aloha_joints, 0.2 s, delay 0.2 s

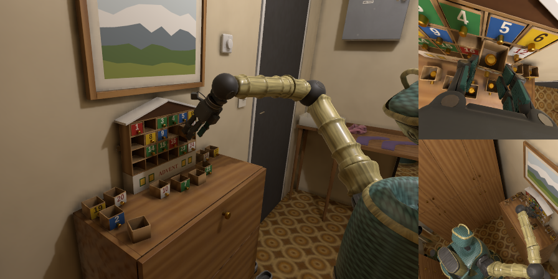R joints 145 44 64 110 -87 -86 80, 724 -230 189, 57 -23 -79, -38 -93 -1, 49. Torso joints 386. Camera 367 634 468, 30 -90 -32, -94 -33 3
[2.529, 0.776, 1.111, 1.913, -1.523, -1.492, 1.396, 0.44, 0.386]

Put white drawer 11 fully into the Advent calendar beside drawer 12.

[2.512, 0.784, 1.126, 1.854, -1.448, -1.492, 1.278, 0.33, 0.386]
